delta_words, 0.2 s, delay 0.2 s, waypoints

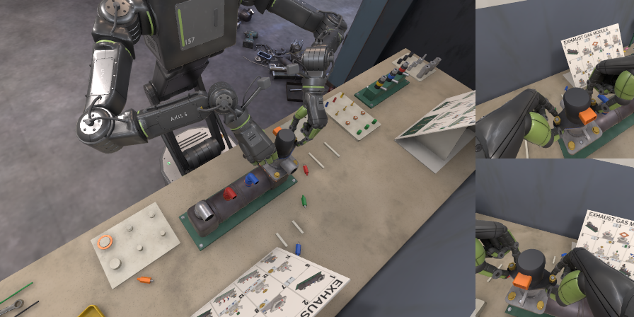R 127 610 399, 36 90 23, 52 2 -86, 10, tips 15 29 124, 15 65 126, 7 43 74, -10 40 65, -21 39 59. L 210 610 458, -37 90 -22, -51 -1 86, 11, tips 15 -30 124, 15 -67 126, 7 -44 71, -9 -40 63, -21 -39 57. Base. Camera 821, 5 85 53, 100 -6 0

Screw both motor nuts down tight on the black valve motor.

R right 2 up 2 near 4 ccw 34 tipright 1 close 5t500505500i500493500m500500500r500500500l500500500 L left 1 up 2 tipnear 1 ccw 34 close 5t500496500i501507500m499500503r500500502l500500502 B501500500
